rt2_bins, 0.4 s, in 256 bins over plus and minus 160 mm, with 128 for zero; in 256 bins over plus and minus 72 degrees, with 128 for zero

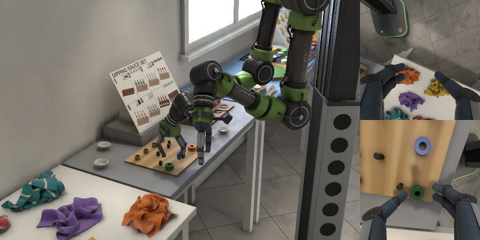R 492 -59 68, -5 -1 -100, -97 23 4, 49, tips 0 -34 146, 12 33 147, -12 33 147. L 388 399 312, 0 0 -100, 17 99 0, 59, tips 0 38 145, 12 -38 146, -12 -38 146. Base. Camera 448 1647 968, 0 -92 -40, -100 0 -1

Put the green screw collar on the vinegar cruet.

0 130 134 126 127 128 136 155 128 128 128 128 128 128 128 128 128 128 128 128 128 128 128 135 128 128 128 128 128 128 128 128 128 128 128 128
